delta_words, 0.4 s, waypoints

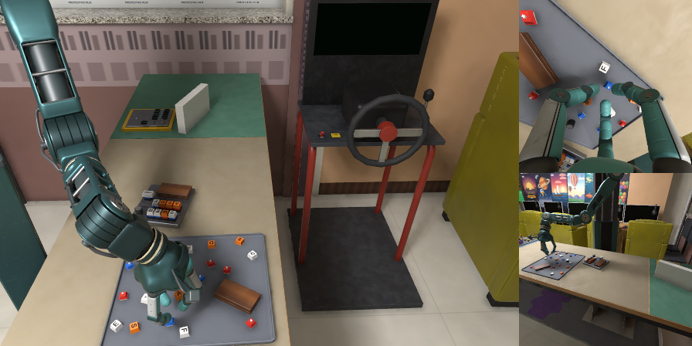R -162 637 449, 0 100 0, -98 0 -22, 22, tips 0 -20 152, 17 10 152, -17 10 152. Base. Camera 1495, 0 58 81, 100 -1 0

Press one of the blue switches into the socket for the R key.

R down 6 tipaway 0 open 1t500500501i500500500m500500500 B500500500
